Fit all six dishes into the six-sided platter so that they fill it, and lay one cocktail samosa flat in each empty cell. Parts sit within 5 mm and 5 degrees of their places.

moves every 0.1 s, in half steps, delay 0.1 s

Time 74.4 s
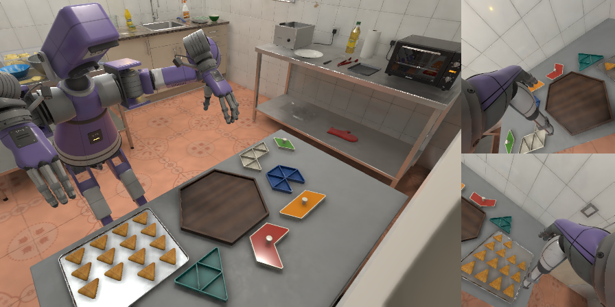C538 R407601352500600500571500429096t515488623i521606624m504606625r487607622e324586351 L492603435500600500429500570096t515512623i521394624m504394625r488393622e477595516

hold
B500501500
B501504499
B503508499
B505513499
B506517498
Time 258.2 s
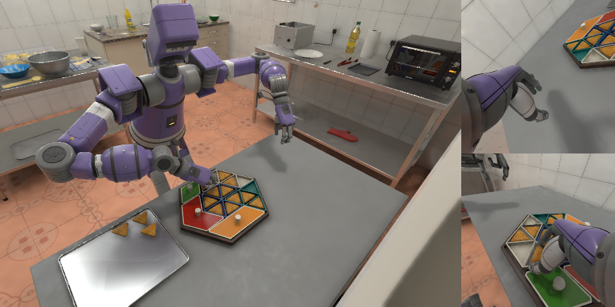C538 R481673426513589544596500472027t515518624i516576625m506544566r490541559e379621390 L558651473499600500465500594050t515485625i524421626m507421625r490460566e541604570

hold
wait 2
Rt500502500i500498500
Rt500499500i500500501
Ri500501500
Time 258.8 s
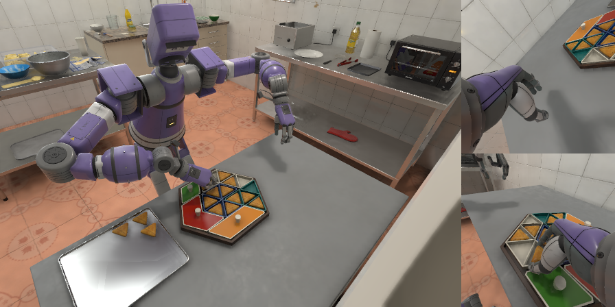C538 R481673426513589544596500472027t515518624i516576626m506544566r490541559e379621390 L558651473499600500465500594050t515485625i524421626m507421625r490460566e541604570

Rt500498500i500501500
Rt500497500i500502499
Rt500496500i500502500
Rt500493500i500506500m500500503r500499502
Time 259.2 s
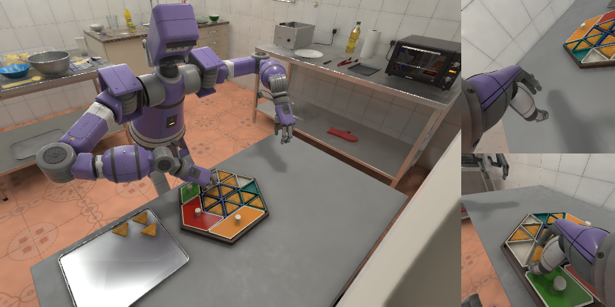C538 R481673426513589544596500472030t516516624i515578625m506544566r490541559e379621390 L558651473499600500465500594050t515485625i524421626m507421625r490460566e541604570

Rt500492500i500507500m500500505r500499504
Rt499493500i499507500m500500506r500499505
Rt498494500i499507500m500500505r500500504
Rt498496500i499504499
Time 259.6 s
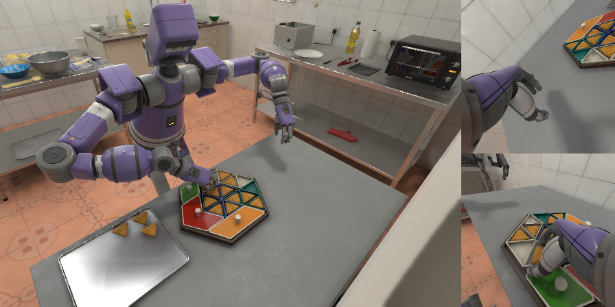C538 R481673426513589544596500472040t516509624i515584626m506544572r490540564e379621390 L558651473499600500465500594050t515485625i524421626m507421625r490460566e541604570

Rt498498500
R498494499497500501500i500499500r500500501
R496484496497498501500t498500500i500497501
R489472486496492500500t500502500
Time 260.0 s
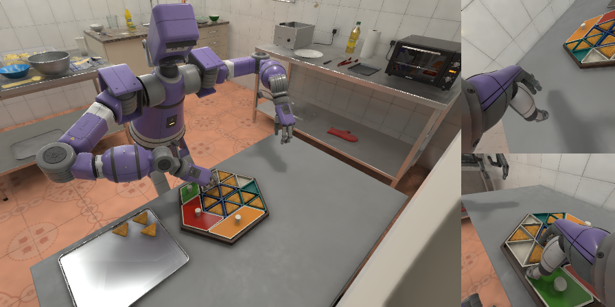C538 R480672425512589543596500472044t514507624i515586625m506544574r490540566e379620390 L558651473499600500465500594050t515485625i524421626m507421625r490460566e541604570

R479468471490484502500t501503500i500498500
R469472460485478504500t501503500
R462480456480472503500
R459488452479470503500
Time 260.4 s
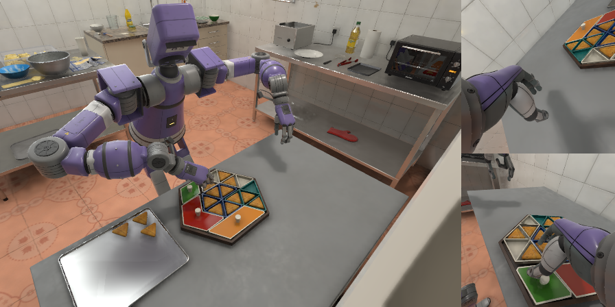C538 R475666419506593536599500485039t515509624i515583625m506544574r490540566e374614391 L558651473499600500465500594050t515485625i524421626m507421625r490460566e541604570

R458496450479470501500
R458500450479470501500
R456500449478468500500
R458498450479468498500
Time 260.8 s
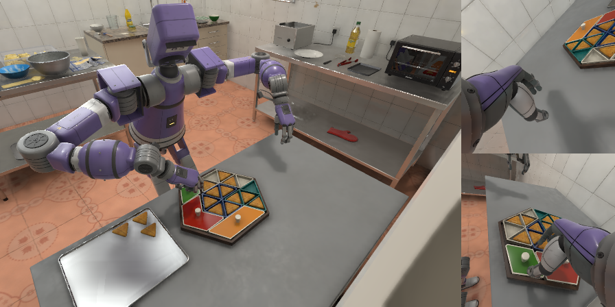C538 R465665407499598522600500507039t515510624i515583625m506544574r490540566e368611393 L558651473499600500465500594050t515485625i524421626m507421625r490460566e541604570

R455500448479468496500
R454500450479470496500
R455500451479470494500
R455500451479470494500
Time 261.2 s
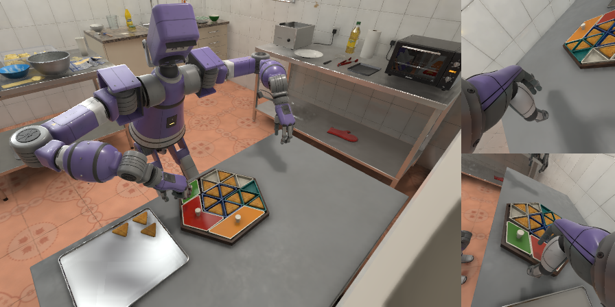C538 R456665396498600506595500530039t515510624i515583625m506544574r490540566e361609397 L558651473499600500465500594050t515485625i524421626m507421625r490460566e541604570

R455502451481470493500
R454502450482470491500
R455502451480470490500
R458504454482472491500
